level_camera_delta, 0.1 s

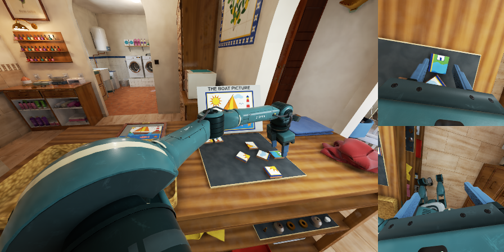R 392 45 -91, 0 100 0, 55 0 -84, 110. L 424 392 461, 32 95 1, 7 -1 -100, 58. Base. Head 57 30. Camera 443, 0 50 87, 100 0 0

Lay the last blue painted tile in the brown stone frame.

L500503501500500500500 B500500500
